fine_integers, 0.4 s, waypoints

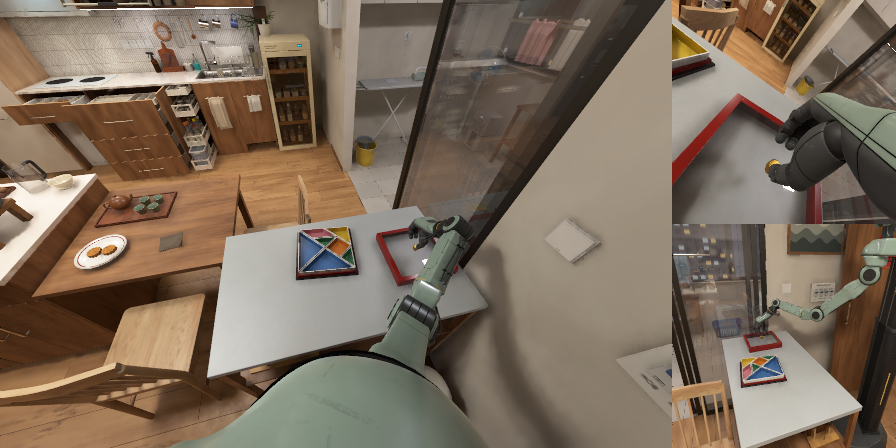R 776 -202 103, 7 3 -100, 94 34 7, 34, tips 19 30 149, 31 82 150, 8 83 150, -13 49 79. Base. Camera 109 15 848, 68 14 -72, 20 -98 0
77616,-20236,10294,17762,25438,985,3385,1928,2975,14870,3064,8235,14962,791,8305,14951,-1328,4861,7934,0,0,0

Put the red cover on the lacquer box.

77791,-21103,10160,18062,25103,950,3370,1953,2989,14871,3062,8241,14960,789,8264,14948,-1328,4850,7872,-5,0,3
